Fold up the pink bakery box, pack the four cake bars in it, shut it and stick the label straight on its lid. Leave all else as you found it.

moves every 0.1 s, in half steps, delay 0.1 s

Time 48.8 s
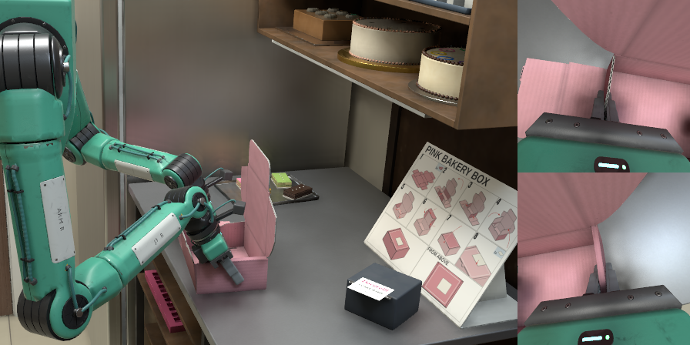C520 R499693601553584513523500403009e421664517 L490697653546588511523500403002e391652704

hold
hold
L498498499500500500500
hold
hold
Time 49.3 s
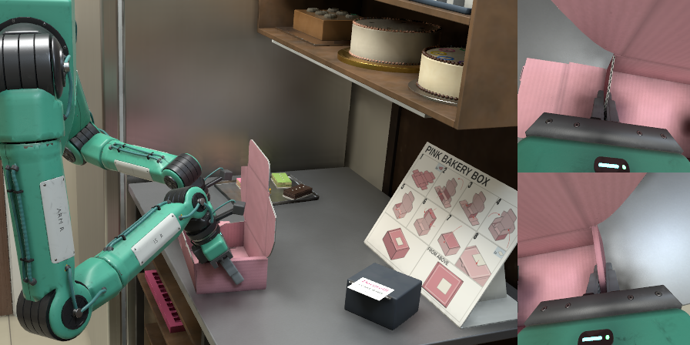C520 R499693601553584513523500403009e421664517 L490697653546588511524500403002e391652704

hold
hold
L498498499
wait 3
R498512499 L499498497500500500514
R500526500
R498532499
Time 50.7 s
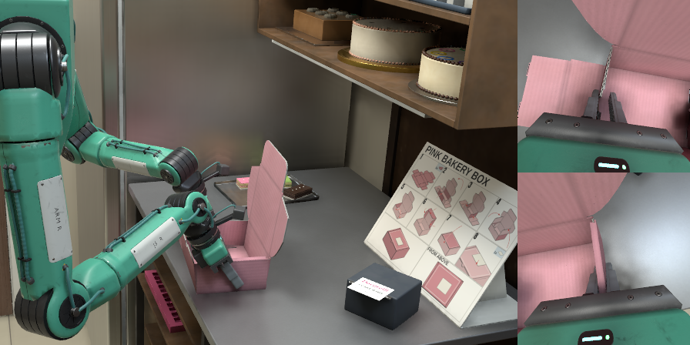C520 R499696602553584513523501403009e421664518 L486692652545589511523500403020e390651705

L479424497498500512500
R501540498 L483428497498500512500
L489454499e522494505
L497484498
hold
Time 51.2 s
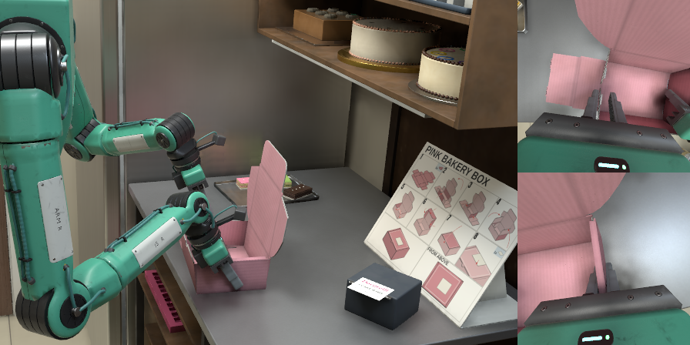C520 R499696602551585513523500403009e421664518 L480674651537592509523500403020e395650707

L503500499
hold
hold
L504500500
L505500498
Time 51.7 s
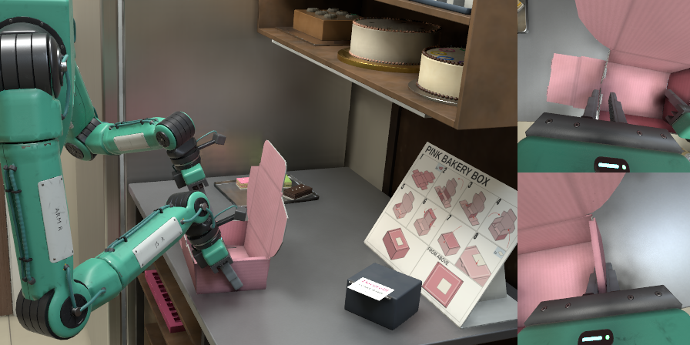C520 R499696602551585512523500403009e421664518 L480674651537593509524500403020e395650707

hold
hold
hold
R503542499
R503546499
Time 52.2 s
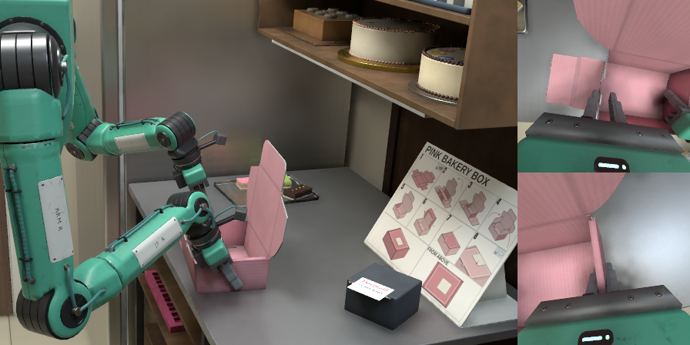C520 R499697602550586512523500403009e421664518 L481674651537593509524500403020e395650707

hold
hold
L503500502
hold
hold
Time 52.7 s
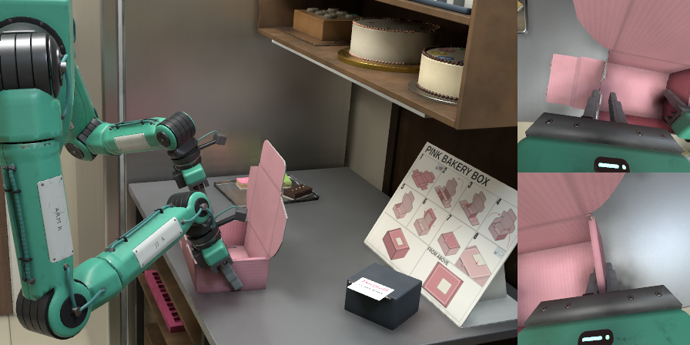C520 R498697602550586512523500403009e421664518 L480674651537593509523500403020e395650707

hold
hold
hold
hold
R505544498
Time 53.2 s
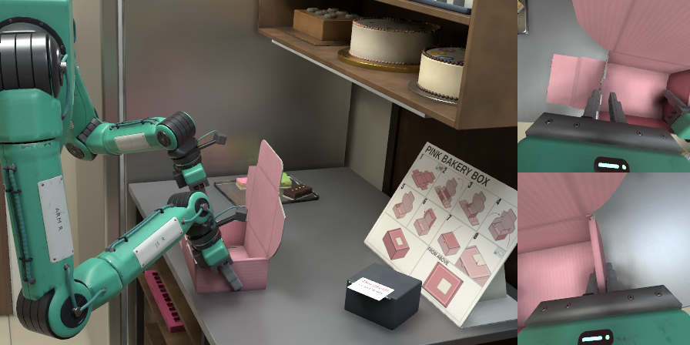C520 R498697602550586512523500403010e422665519 L481674651537593509523500403020e395650707

hold
hold
hold
hold
R506522501 L498472520489504503500
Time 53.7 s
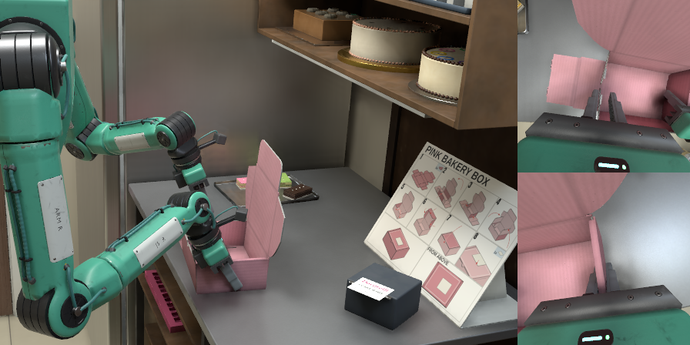C520 R498697602549586512523500403009e422664519 L480674651537593509524500403020e395650707

R505502503501500489495 L496448544482506504500
R507496504503500490495 L499458568480504503500
R507496504503500490495 L499484580485500503500
R516496504505498491500 L501500585487498502500
R530498508506496497500 L501506583488498500500
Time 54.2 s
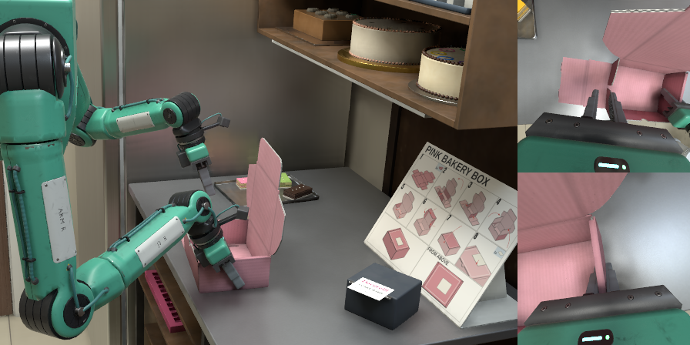C520 R500696603552585513524500403009e422665519 L481667666534594495521487403020e387640721

R552500513511494501500e542492503 L505510585488496500500
R567500519516492504500e554490502 L505512585488496500500
R579500523519490504500 L507512586488498500500
R579498526519488504500 L505512585488498500500
R568498522517490503500 L503512584488496500500
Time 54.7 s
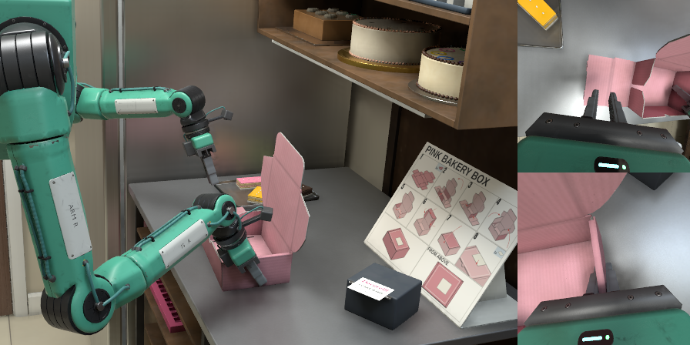C520 R514696608549584524529511405009e432663520 L482669688534593486523477406020e377631729

R553498516516494504500 L503516580488496500500
R527498508 L501536547491500500500
L501558510492502498500
R499498497 L500570491492502498500
L502570485492502498500
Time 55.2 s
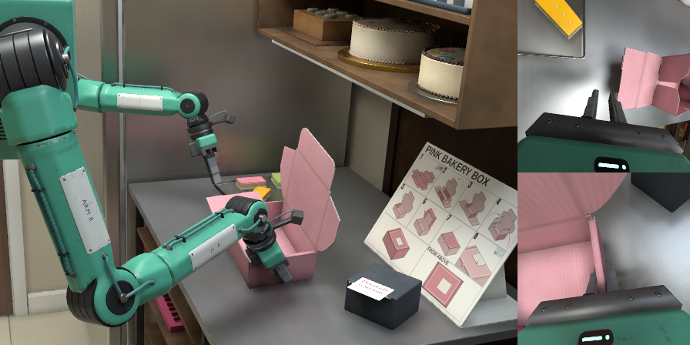C520 R526696612545582535533520408009e441661522 L483677703535591477524468409020e372626732

L508556465490502497500
R498500499 L516534447490504494500
R498500499497498498500 L521502438493502496500
R497500498491498495500 L522474437
R492500509488498493500 L525452427
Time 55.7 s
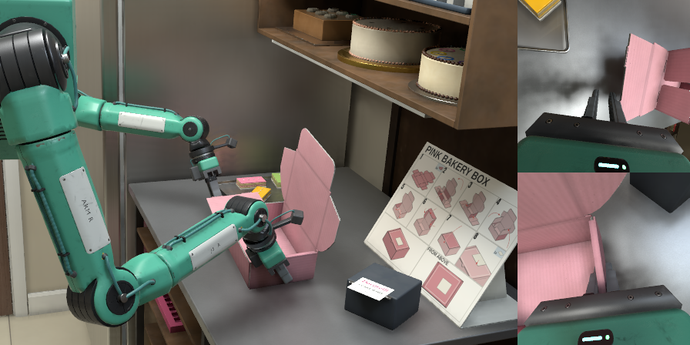C520 R526696610546583533533518407009e441660522 L486689694537588469521460411019e374634726

R490502513486498492500 L525444422500500500505
R495502504484500491500 L527446423
R497504501483500493500 L527454423500500500518
L527468428
R498502499497500496500 L524482436501500498518
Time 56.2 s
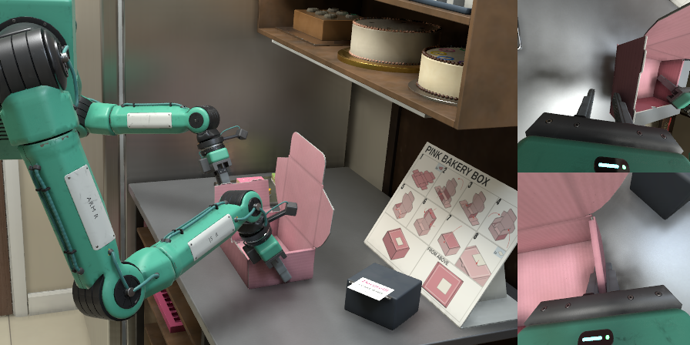C520 R525696612550584520535502406009e443660527 L493676675536588468521459411043e385640721

L520496447
L515508456500500500510
L516520463499500497500
L518526469500500496500
L520528468502500492500
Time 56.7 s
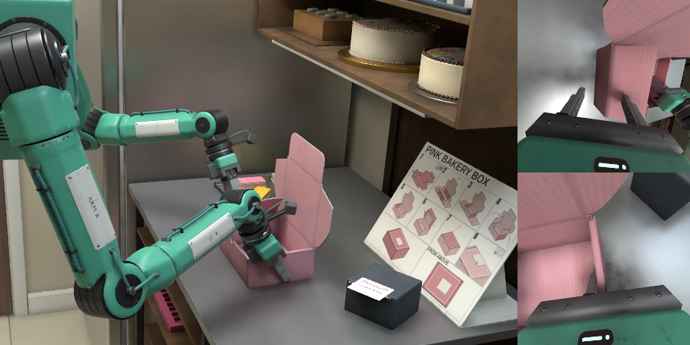C520 R525696612550584519534501406009e443660527 L499677662538587469521459411070e394646712

L523524467507500488492
L521520475516496488500
R498502499 L518516487526492490488
L516516495533488491500
L515524502534486492497
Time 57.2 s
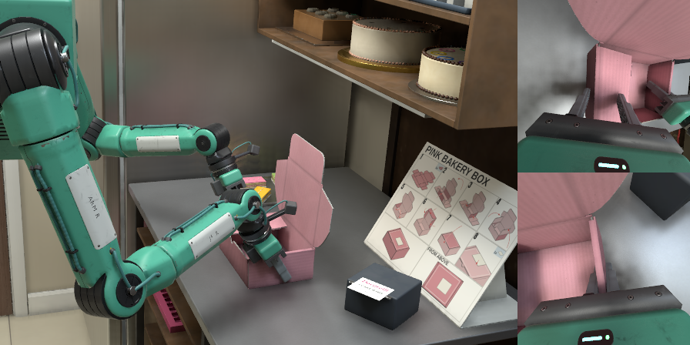C520 R525696612550585519534500406009e443660527 L504682656545587479520468407050e396650706

L516532504533484493500
L517534507532484495500
L513534514534482496500
L510528524533482498487
L501518526527484501500
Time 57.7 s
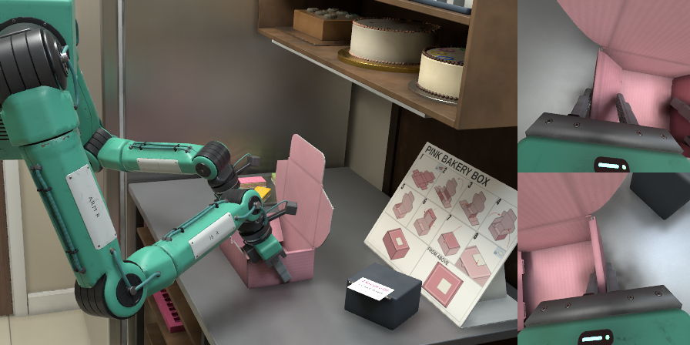C520 R525696612550585519534501406009e443660528 L509691658550585516534498406038e402655695

L494510522517490503490
L493504517508494502482
L493502517503498502490
L496504507502500501490
L500502500497502498500
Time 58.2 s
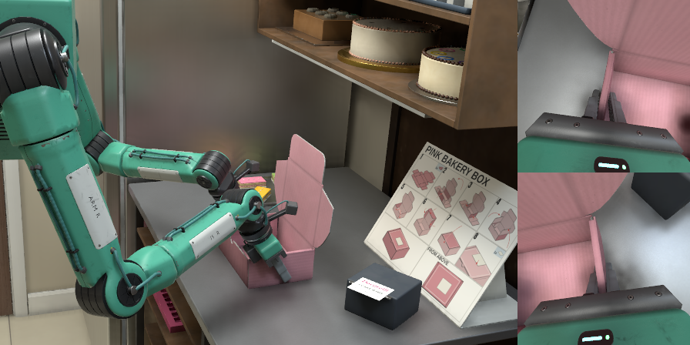C520 R525696612549585519535501406009e443660528 L508692662549583526539506408019e401655695

L501502494492504498496
L502500492492506498500
hold
L499500493
hold
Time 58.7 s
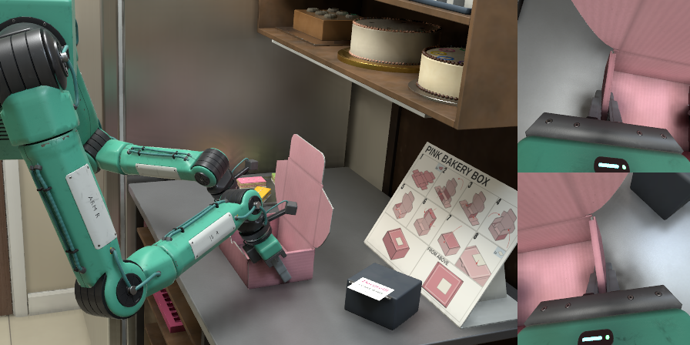C520 R525696612549585518534500406009e443660527 L509692662551584519535500406009e399655697

hold
L505514496
L508528498
L507538499499502502500
L504542500
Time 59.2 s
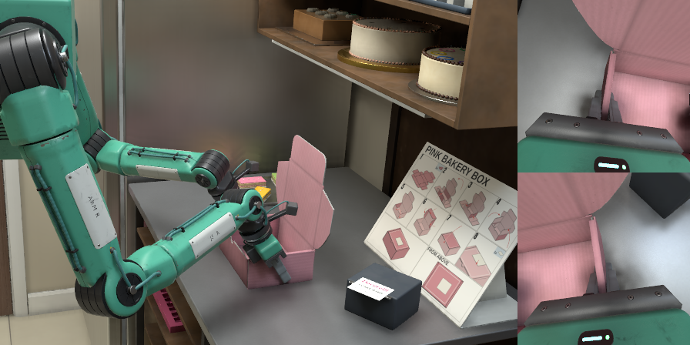C520 R525697612548586517533500406009e443660528 L509693662552583519534500406010e400655696

L503538499
L500542500
L500544500
L502546501
L502546501
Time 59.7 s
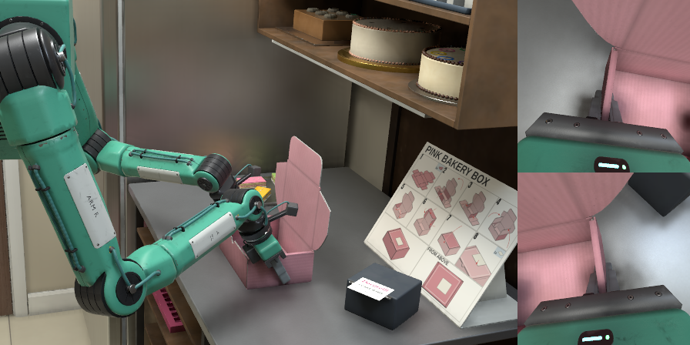C520 R525697611548586517533500406009e444660529 L510696662550585518533500406010e401655696

hold
L503544502501498494500
L503544502
R503496506503496490513 L503540502501498494512
L503524502
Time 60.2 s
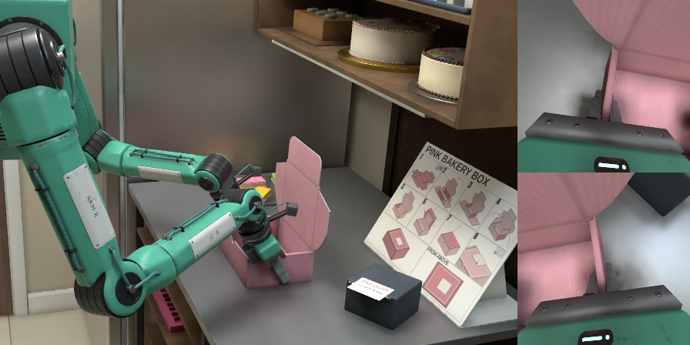C520 R525697611548586517533500406011e444660529 L509697661549586517533500406010e401655696

L506502501502500492500
L506480501e497496510
L504460500502502492500
R501494498501498494500 L483438493499502502500
R504484497502500492500 L462422486497500514500
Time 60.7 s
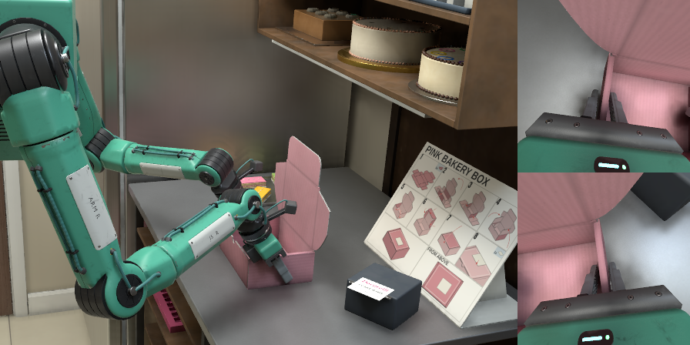C520 R525696612550584519534500406022e443660528 L510692662550585517532500405022e402654697

R504478497502500492500 L461414487493500521500
R501472498 L469418501491496525500
R483456493498500503500 L482446549490484522500
R465434485494502515500e516494500 L490474600492470518500
R459420484492502523500 L495490628491462516500
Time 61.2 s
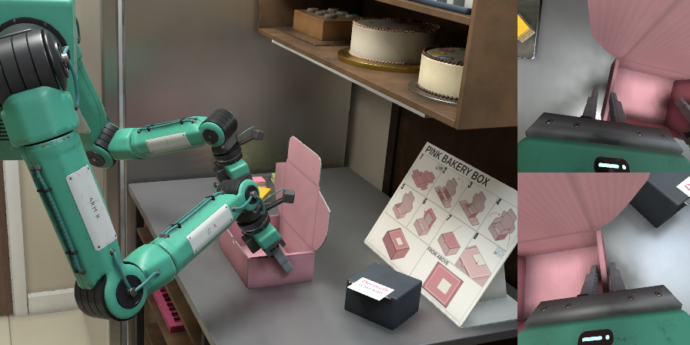C520 R524687611551584519534500406022e443660527 L503674667532594513540499408022e406652700

R469416482491500525508 L497492632491460516540
R491414467495500518500 L502494632492458514500e507478532
R509416450499498506538 L508498628494456510500e515478527
R524424445501494498500 L518500627497448505500e522480517
R530436450507486492500 L525502624499440502500
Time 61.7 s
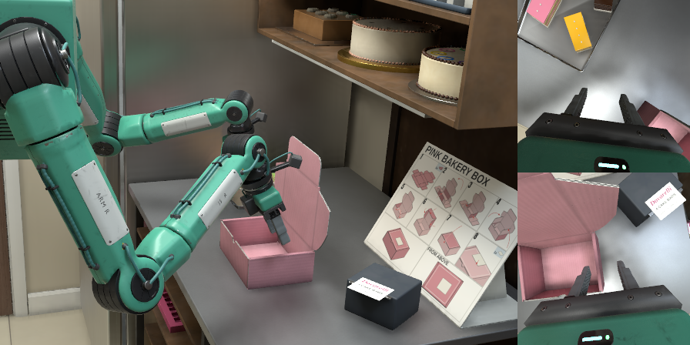C520 R521665603540591515535500406062e450657527 L504673702515598515572499430062e407646708

R533456461512474486500 L530508622502440501500
R534470471515462481500 L530518618503446499500
R536480477516458479500 L528532598503468499500
R538482478517458478500 L521542573503488499500
R538482478519458478500 L510530540
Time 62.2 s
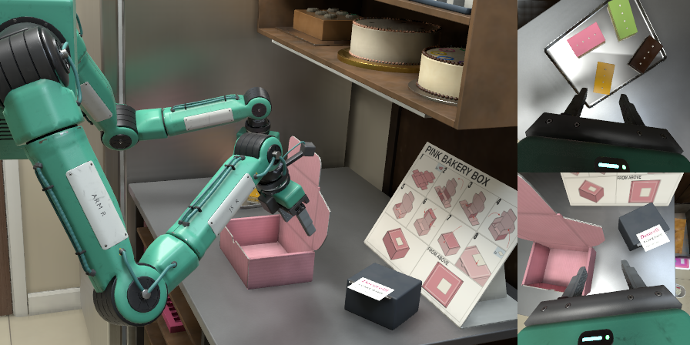C520 R531656595545581538561503421066e454653511 L511679732506598519594501466062e415642710

R538482478519458478500
R538482478520456477500
R535482478517460478500 L499498497
R522488485511476485500
hold
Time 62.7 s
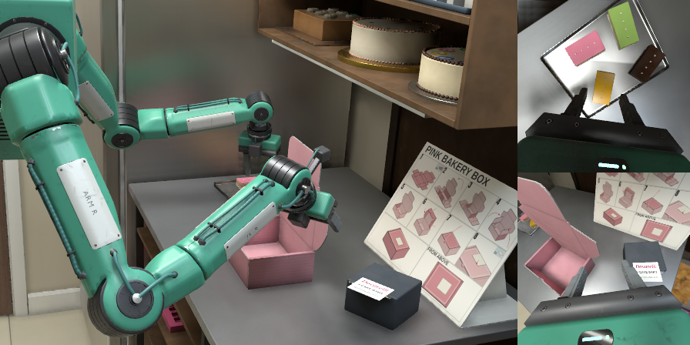C520 R541652589540564565586499449066e455647494 L512681735507598520594500467062e417641710

R497498501
R496498500500500500500
hold
hold
hold
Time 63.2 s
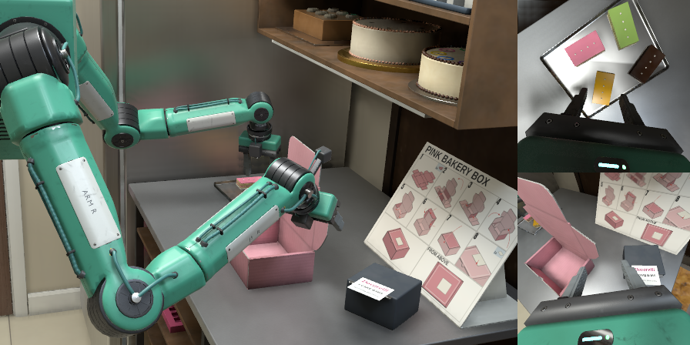C520 R541651589539563567587499450066e455646492 L512681735507598520594500466062e417641710

L497498498
R497500496 L495498497
hold
L497496498
R498498499
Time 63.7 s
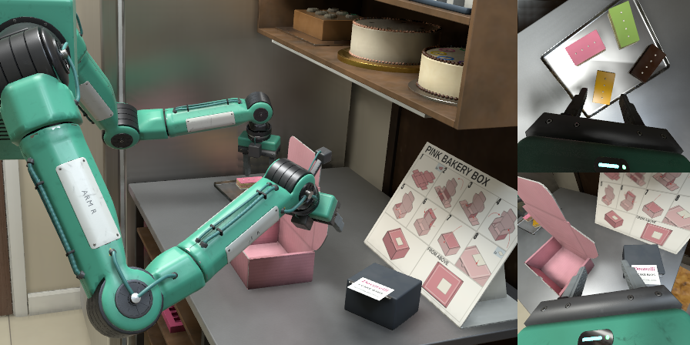C520 R541652589539563567587499450066e454646492 L512681735507598520594500466062e416641710

hold
L498508499
L500528500
L503544499500500500497
L502550501
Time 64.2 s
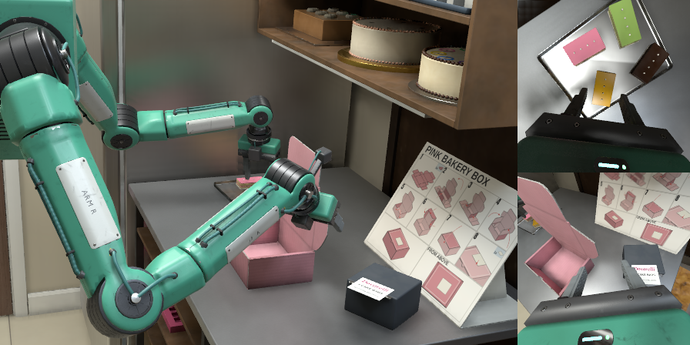C520 R541652589539563567587499450066e454646492 L512685735507598520594501466062e416642710

L500548500500500500497
L498542499
L498528499499500497497
L498512499
L498500499500500500497
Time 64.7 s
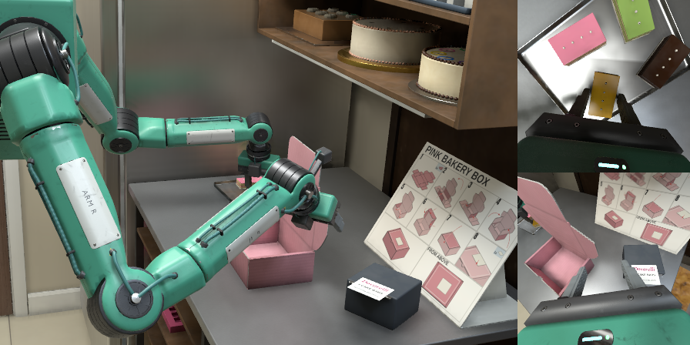C520 R541652589539563567587499450066e454646492 L512696735507598520594500467053e416644707

hold
L498498499500500500497
hold
L498498499500500500497
hold
